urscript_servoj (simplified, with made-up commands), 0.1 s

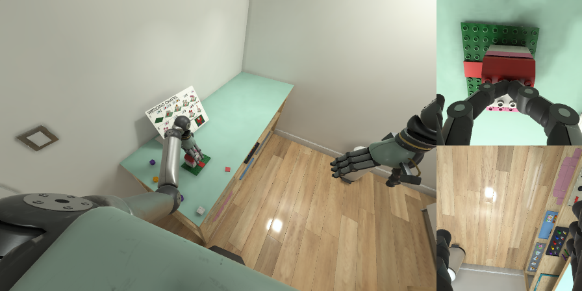R joints -39 134 40 111 -70 27 55, 491 -318 399, 0 0 -100, 0 100 0, 126, tips 0 -75 145, 23 74 147, 0 74 147, -23 74 147. L joints 25 2 26 80 -35 -106 -94, 571 371 110, 0 1 -100, 22 97 1, 0, tips 0 6 144, 23 -82 143, 0 -5 146, -23 -81 144. Torso joints 855. Base. Head 20 49. Camera 126 25 799, 62 22 -75, 34 -94 0
right: servoj([-0.6802, 2.3414, 0.6991, 1.9434, -1.2132, 0.4772, 0.9648])
right: rq_move(0)
right: set_thumb([0.000, -0.075, 0.145])
right: set_index([0.023, 0.074, 0.147])
right: set_middle([0.000, 0.074, 0.147])
right: set_ring([-0.023, 0.074, 0.147])
left: servoj([0.4349, 0.0393, 0.4463, 1.3936, -0.6061, -1.8500, -1.6320])
left: rq_move(255)
left: set_thumb([0.000, 0.006, 0.144])
left: set_index([0.023, -0.082, 0.143])
left: set_middle([0.000, -0.005, 0.146])
left: set_ring([-0.023, -0.081, 0.144])
set_torso([0.855])
set_base([0.000, 0.000, 0.0000])
set_head([0.3478, 0.8533])

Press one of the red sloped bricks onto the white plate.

right: servoj([-0.6743, 2.3370, 0.6994, 1.9494, -1.2162, 0.4772, 0.9660])
left: servoj([0.4447, 0.0213, 0.4665, 1.4189, -0.6114, -1.8831, -1.6496])
left: set_thumb([0.000, -0.006, 0.139])
left: set_index([0.023, -0.079, 0.145])
left: set_middle([0.000, 0.016, 0.136])
left: set_ring([-0.023, -0.078, 0.145])
